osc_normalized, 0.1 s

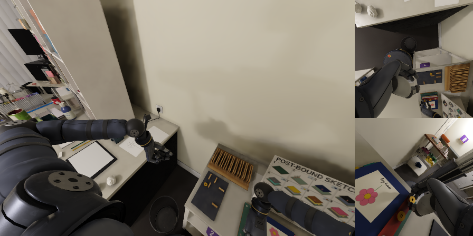R 356 -216 63, 0 0 -100, -99 -14 0, 13, tips 15 34 124, 24 61 125, 6 61 125, -10 40 62, -21 39 56. L 388 236 304, 33 -81 -49, 19 -45 87, 17, tips 15 -31 125, 24 -62 126, 6 -63 125, -10 -40 66, -21 -39 60. Base. Camera 125 42 808, 67 37 -64, 48 -88 0

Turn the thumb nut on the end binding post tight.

[-0.003, -0.001, 0.000, -0.001, 0.001, -0.326, 1.00, 0.000, 0.000, 0.000, 0.000, 0.000, 0.000, 0.000, 0.000, 0.000, 0.000, -0.001, -0.010, 0.000, 0.000, 0.000, 0.000, 0.000, 0.000, 0.000, 0.000, 0.000, 0.66, 0.000, 0.000, 0.000, 0.000, 0.000, 0.000, 0.000, 0.000, 0.000, 0.000, 0.000, 0.000, 0.000, 0.000, 0.000, 0.000, 0.000, 0.000]
